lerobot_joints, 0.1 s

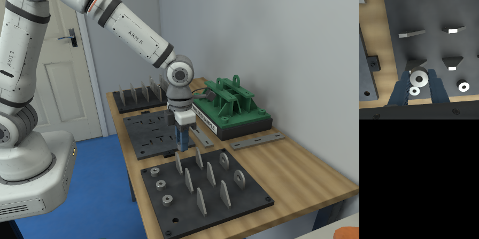R joints 12 23 110 -1 47 -19, 534 -100 106, 0 -1 -100, 14 -99 1, 27. Torso joints 484. Base. Camera 407 -709 527, 17 86 -48, 98 -22 -3
{"j1.pos": 11.7, "j2.pos": 22.6, "j3.pos": 110.4, "j4.pos": -0.5, "j5.pos": 47.2, "j6.pos": -19.2, "grip.pos": 25, "t1.pos": 483.9, "forward.pos": 0.0, "left.pos": 0.0, "turn_left.pos": 0.0}

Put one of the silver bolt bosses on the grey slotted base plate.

{"j1.pos": 5.4, "j2.pos": 23.8, "j3.pos": 108.7, "j4.pos": 0.3, "j5.pos": 47.5, "j6.pos": -13.4, "grip.pos": 0, "t1.pos": 483.9, "forward.pos": 0.0, "left.pos": 0.0, "turn_left.pos": 0.0}
